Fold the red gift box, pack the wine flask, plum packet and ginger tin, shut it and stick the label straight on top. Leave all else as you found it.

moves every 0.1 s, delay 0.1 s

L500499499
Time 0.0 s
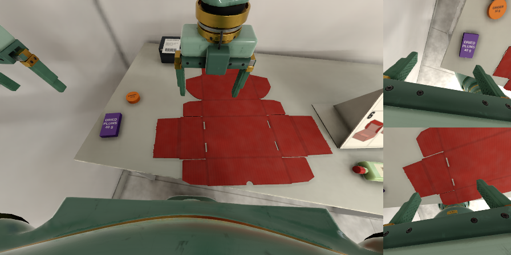C561 R509559306500600500600500496110e579492291 L403561310500600499600500497110e364534257

R500497499 L500497499
R500490498e499488494 L500491499e500489497
R500482498501500500500e498478490 L500482498501500500500e501479495
R500475498e497473489 L500474497e501473495
R500472498e497473489 L500471498e502472497
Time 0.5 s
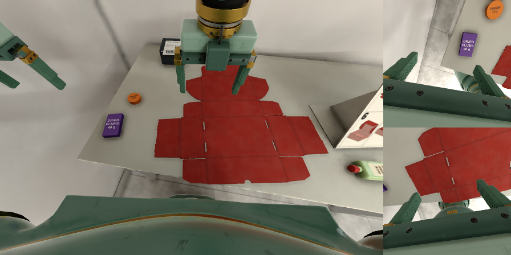C561 R509558307500600500600500496110e578492290 L403560312500600500600500497110e364534258

R500474500e498475490 L501473500e502473498
R500478500e498478492 L501478501e502475498
R500480499e498480493 L500480500e502477497
R500480499e499481494 L500480499e501478497
R500481500e499481495 L500481499e502478497
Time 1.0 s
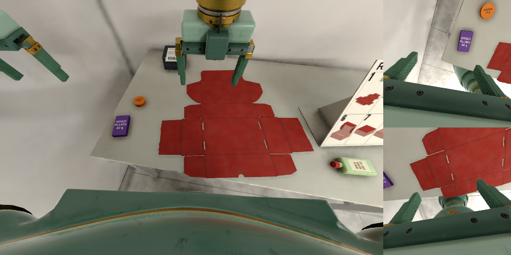C561 R509557313500600500600500496110e577491291 L403559317500600500600500497110e365532262

R500479501e498479494 L500479500e502476497
R500479500e498479494 L500479500e502475498
R500482500e498482496 L500482500e502476498
R501488501e499486498 L501488501500500500500e501480497
R501496501499500500500e499493500
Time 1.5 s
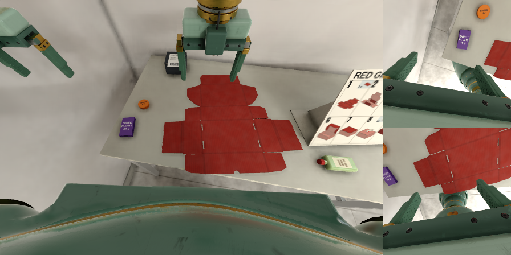C561 R509559318500600500600500496110e576492293 L403561323500600500600500497110e366531266

R500500500
hold
L499499500500500500500
hold
B498500499
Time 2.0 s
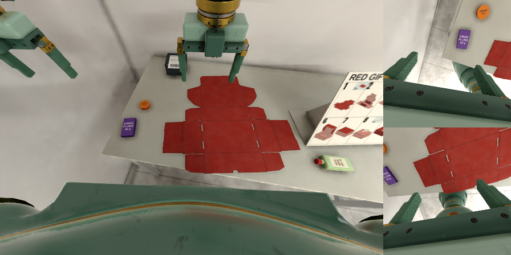C561 R509561319500600499600500496110e576492294 L403562324500600499600500497110e367530266

B490500491
B475499478
B460499466
L502496494 B451499458
B448500455
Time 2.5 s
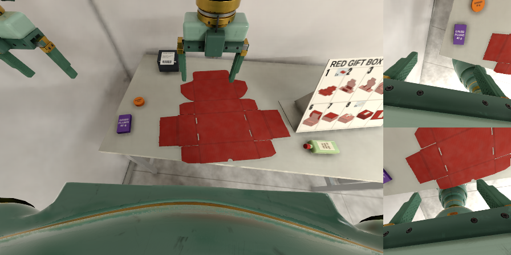C561 R509561319500600499600500496110e574492298 L403562323500600499600500497110e366530266

B451500458
B461500467
B476499480
hold
hold
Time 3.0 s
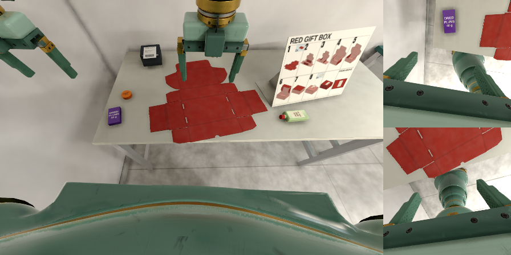C561 R509560319500600500600500496110e576492296 L403562324499600500600501497110e366530267

hold
hold
hold
hold
hold
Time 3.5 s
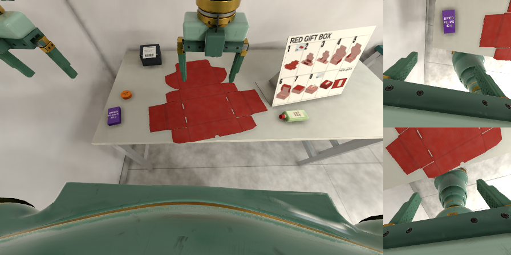C561 R509560319500600499600500496110e576492294 L403562324500600499600500497110e367530266

hold
hold
R517514503500498500460 L517514496500498500460
R534529508500497500460 L533529493500497500460
R543537510500496500460 L542535493500496501460
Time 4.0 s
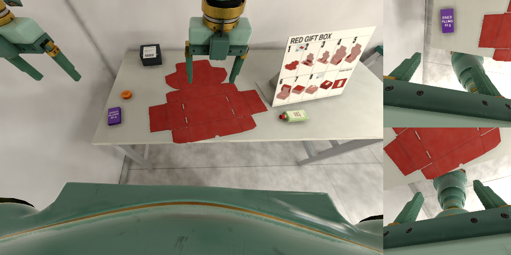C561 R514565320501600499600499498083e579493295 L408566323500600499600500499083e367531267

R543536509500496500460 L542534492500496500460
R541535508501495499460 L541535491500496500460
R541536508501495499470 L540535491500496500463
R542536509500496500500 L540535492501496500500
R542536510500496500500 L541535492501496499500
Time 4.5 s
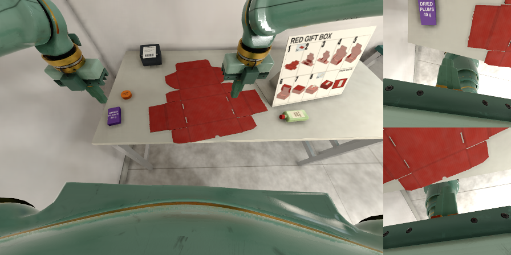C561 R536584325501600500600499506000e597508294 L429585319498600499600502506000e371536276

R541535509501496499500 L541535491500496499500
R541535509501496499500 L540534491500496500500
R541535509501496499500 L540535492500496500500
R541536509500496500500 L541535492501496500500
R541536509500496500500 L541535492501496499500
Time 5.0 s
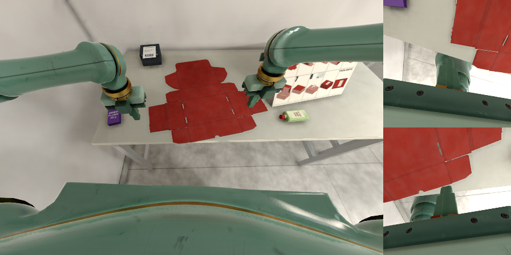C561 R558603330501600500599499514000e610523289 L451604314498600499599502513000e382545289

R542535510501496499500 L540535492500496499500
R541535510501496499500 L540535492500496500500e534529517
R538533509501496500500 L538532493501496500500
R524521505 L524520495
R509507501 L508507498
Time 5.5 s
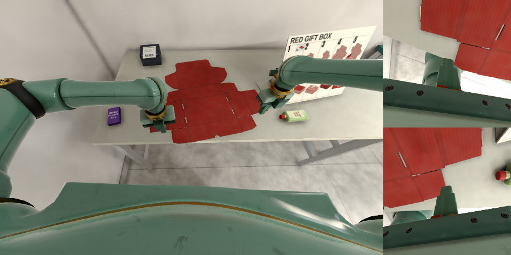C561 R579622334501600500598499521000e618535283 L471622310498600499598502520000e399559299

hold
hold
hold
R500499500
R499498500
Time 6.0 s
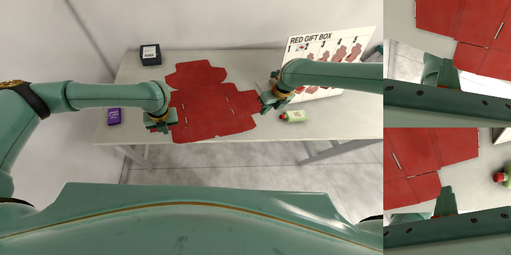C561 R580623334501600500598498521000e619536282 L472622310498600500598502520000e401560300

R499498500
hold
hold
R501514499 L500514501500499500500
R502527499 L501528502
R501530499 L501531501
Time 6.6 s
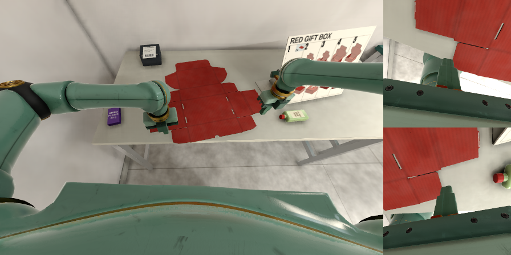C561 R580624335502600501598498521000e618537283 L472624311498600500598502521000e401561300

R501523500 L500524501
R500517499 L499517500500500500500
R499512499 L500512499
R500506499 L500507499
hold
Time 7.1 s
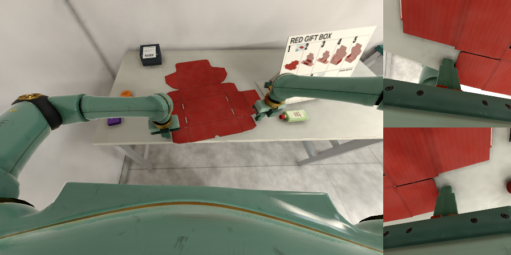C561 R580636334502600500598498521000e616544285 L472636311498600499598502521000e403568297

R500501500
hold
hold
R500503500
R500504500
R501505500
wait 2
R495503499 L506502501
R490502497 L511502502
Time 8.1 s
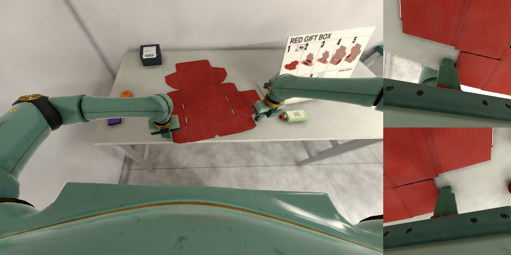C561 R580637335502600500598498521000e616544285 L472636311498600500598502521000e403569297

R488501497 L511502502
R493500498 L507501502
R495496499500500500500 L504497501500500500500
R494493498500500499500e498492503 L503493501500500500500
R490493494500501500500 L498493501500501500500
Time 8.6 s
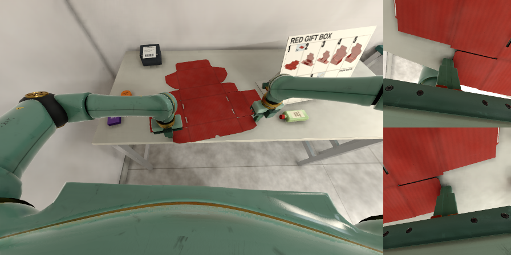C561 R578636334504600501598496521000e615543285 L474635312496600499598504521000e406568299

R485496488500503501500 L491496501501503499500
R480499483499504501500 L485498502501505498500
R477500480499505502500 L482498502500506498500
R475500479499506502500 L480499503500506499500
R474500477499507502500 L479499503500507499500
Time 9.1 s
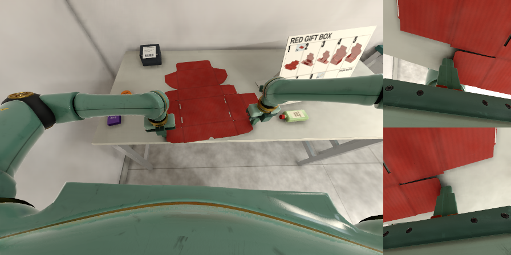C561 R571634327505600501599495514000e615541286 L466634312495600499599505514000e400566297

R472499477500507502500 L479499503500507499500
R472499477500506502500 L479499503500507499500
R473499479499506502500 L480499503500506498500
R475500480499506502500 L482499502500506498500
R477499482499505502500 L485499502500506498500
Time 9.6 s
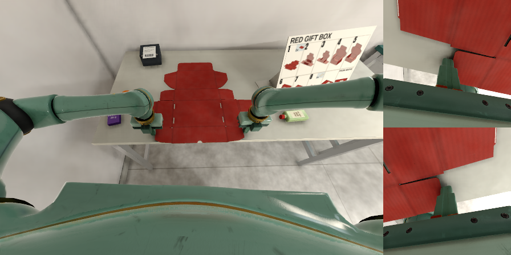C561 R560635316505600500600495501000e612541289 L454634314495600499600505502000e391564291

R480498486499504501500 L489497501501504500500
R486492492500502497500 L497492500501502504500
R490486496500501492500 L503486500500501508500
R490482498499500490500 L509482499500501510500
R489482499499500489500 L511481499500500512500
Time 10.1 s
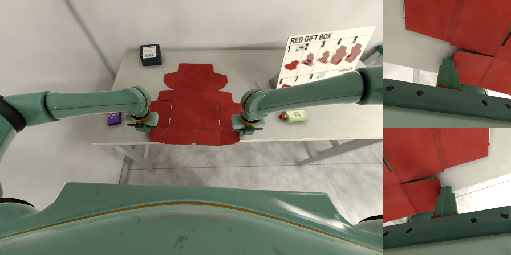C561 R554631312515599500599485496000e606539294 L449631315486599500599514497000e389561291

R488483500499500490500 L513482499501500511500
R487486500499500491500 L513485499501500508500
R489490500500500495500 L511490499500500505500
R493495500 L507495499500500500500
R506498500501499509500 L495498500500500491500
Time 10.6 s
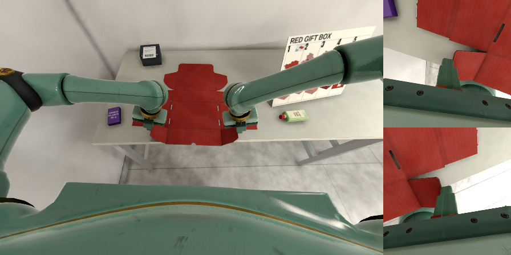C561 R550623312531595498595469497000e592531302 L453623315469595501595531497000e401554302

R518499500501499517500 L483500500499500483500
R522508499501500520500 L478508500499500480500
R517519498501500521500 L482518500500500480500
R507527500501500520500 L492527500500500480500
R499529501501500519500 L501529501500500481500
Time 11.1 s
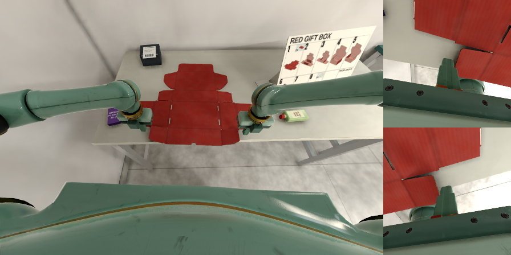C561 R558628312502600500600498497000e613537289 L446628315498600499600502497000e384558287

R497519500501500512500 L503519501500500487500
hold
R499500500
hold
hold
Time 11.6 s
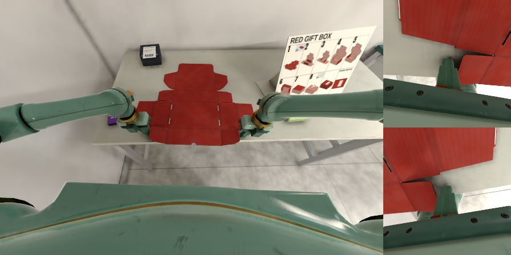C561 R557635312488599500599512497000e619544282 L446634315512599499599488497000e379562279

hold
R500500499 L501500499
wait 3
R494499500500500506500 L507499499500500495500
R488497500501500511500 L514497499500500490500
R486489500501500508500 L515488499500500492500
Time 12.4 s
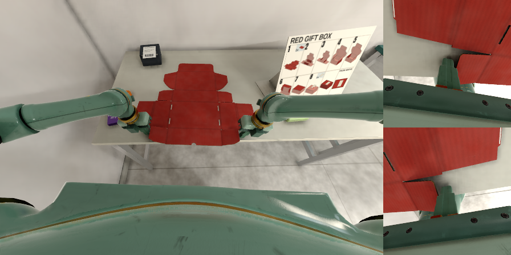C561 R555635312483598501598517497000e619544281 L449634315517599499598483497000e379563279

R484479500500500503500 L516478498
R474472500e490486514 L525473498
R465474501e484485521 L535475497
R457484501 L542485498
R455494502 L544494499
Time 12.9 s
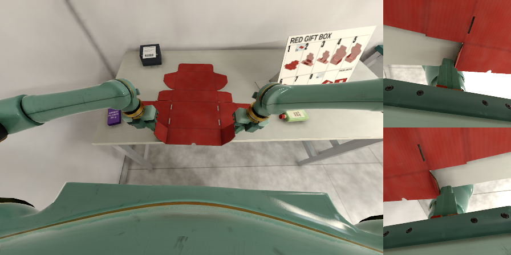C561 R543624312478598501597522497000e617540284 L461623314522598499598478497000e382561284

R458508501500500499500 L542508498500501501500
R464520500500500497500 L536520498500500503500
R474527500500500497500 L526527498500500503500
R483527500500500497500 L516526499500500503500
R492517500 L507517499
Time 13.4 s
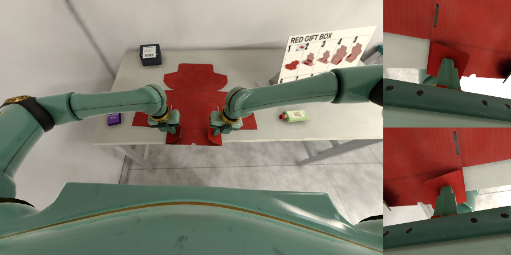C561 R524631313482598500598518497000e599544298 L479631314518598499598482497000e399567295

R499503499 L501503499
R508484499500500499500 L493484500501500501500
R515469499500500497500 L485468500501500503500
R525464499500500495500 L475464500500500505500e483476501
R533465498500500493500 L467466500500500507500
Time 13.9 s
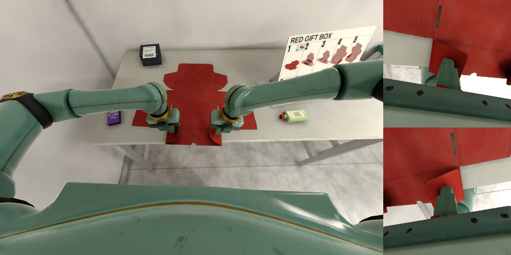C561 R527626312486599501599514497000e598542299 L476625314514599500599486497000e399565296

R536464498499500492500 L465464501500500508500
R535463501499500493500 L466462504500500507500
R538477510499500494500 L463476513500500506500
R543494520 L458495523
R546506527500500497500 L456507530499500503500
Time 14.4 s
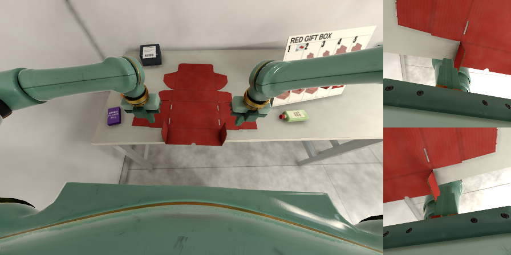C561 R546611315497600500600503496000e609528291 L458610318503600501600497497000e389552294

R547510528500500497500 L456510532
R546511528 L457511531500500502500
R545512527500500498500 L456511530501500502500
R544514527 L457514531501500502500
R542518527501500498500e501509499 L460519530501500502500
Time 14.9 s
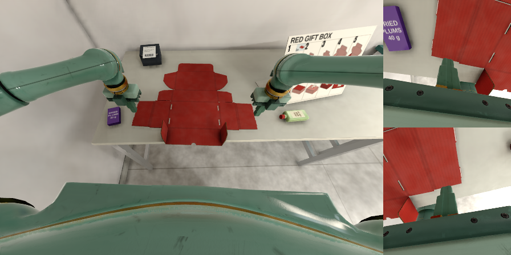C561 R570616330500600499600500497000e617532284 L434616334500600499600500497000e381552287

R532530524501500498500 L471530526
R521540519 L481539521501500501500
R510537511 L491537512
R503526504 L498526504
R499516500 L500517500
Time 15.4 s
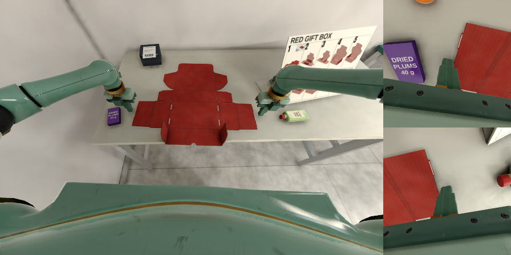C561 R583633339502600499600498497000e615541285 L423633344498600499600501497000e384559286

R499512500 L501512499
R500507500 L501506500
hold
hold
R493503500 L506502499
R488502500 L511501499
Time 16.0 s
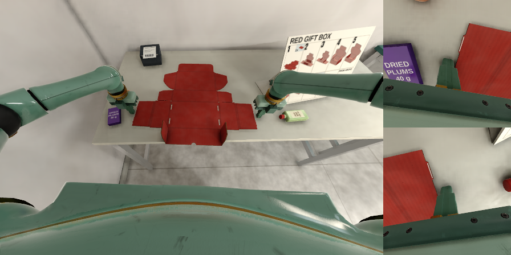C561 R583637340502600500600498497000e614544287 L423636345498600500600502497000e385562287

R486502500 L512501499
R491501501 L507500500500500500500
R494497500500500499500 L503496500500500502500
R494491500500500497500 L503491500500500504500
R494485500500500492500 L506485499500500508500
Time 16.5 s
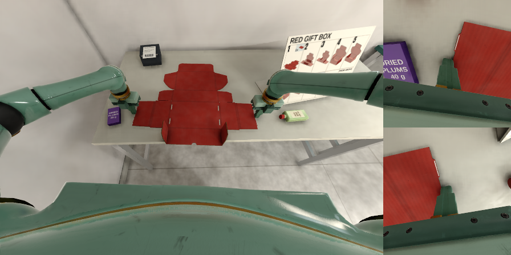C561 R580636339504600500600496497000e613544288 L425636344496600500600504497000e386561288

R493481499499500487500 L508481498500500513500
R490479499499500484500 L511478499501500516500
R487478500499500483500 L513478499501500517500
R483478500499500483500 L517478499500500517500
R481479500500500483500 L519479499500501517500
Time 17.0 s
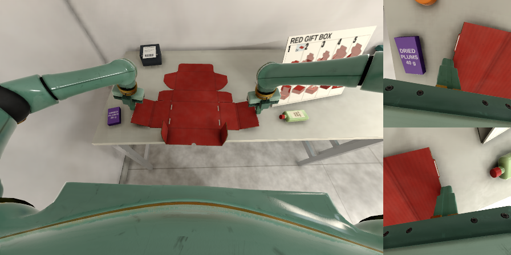C561 R578627339529596499596471497000e604536295 L427626344470595501595530498000e393557295

R479482500500500484500e465491519 L521482499501501515500
R479486500500500487500e469496515 L521486499501500512500
R482491501500500492500 L518491499501500508500
R488494500500499497500 L512494500500501504500
R500489500501499506500 L500489500500501494500
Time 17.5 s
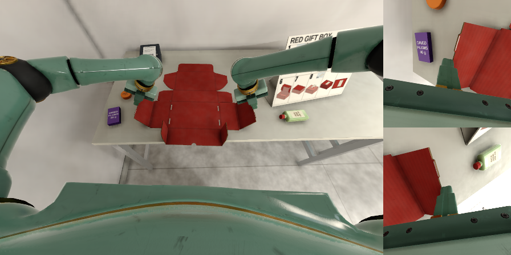C561 R570617340555584498584445497000e588531304 L435617344445584502584555498000e407550306

R509482502502499514500 L491482503501500486500
R507485513505499517500 L494486513504501482500
R500497524507498517500 L502497524506502483500
R495506532509498516500 L507506532507503484500
R493508535510498515500 L509508534508503484500
